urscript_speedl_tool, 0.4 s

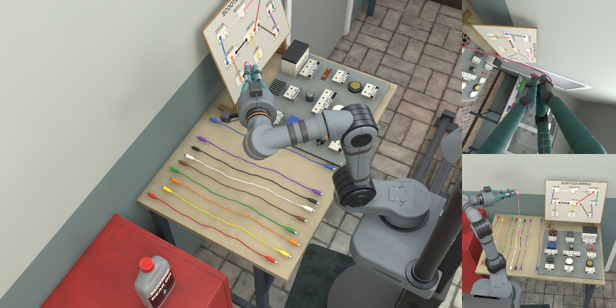R -14 1134 1081, -7 18 98, -87 -49 3, 9. Base. Camera 1653, -5 82 57, 100 6 0

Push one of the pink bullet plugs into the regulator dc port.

speedl(in_tool([0.004, 0.003, -0.009, 0.00, 0.00, 0.00]), a=5)
rq_move(241)
set_base([0.000, 0.000, 0.000])
